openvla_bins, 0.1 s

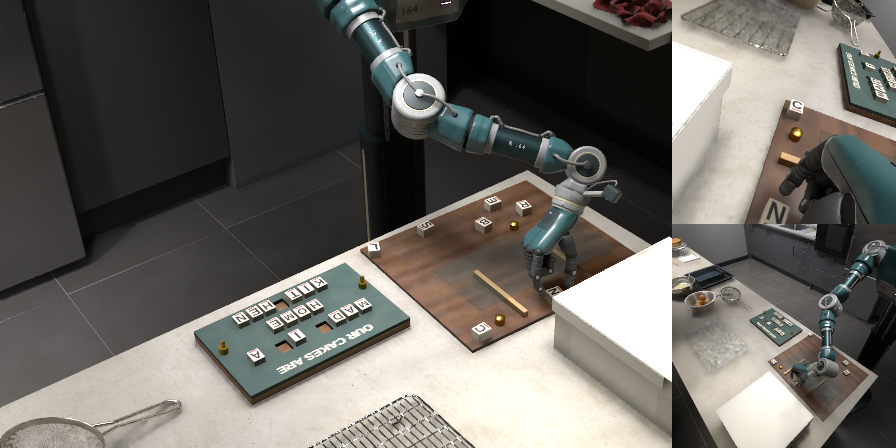R 397 111 1950, 19 93 31, -91 29 -31, 25, tips 15 19 124, 15 74 126, 7 44 74, -10 40 66, -21 39 60. Base. Camera 1268, -7 -82 -57

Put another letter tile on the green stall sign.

128 128 128 128 128 128 65 128 128 128 128 128 128 128 128 128 128 128 128 128 128 128 128 128 128
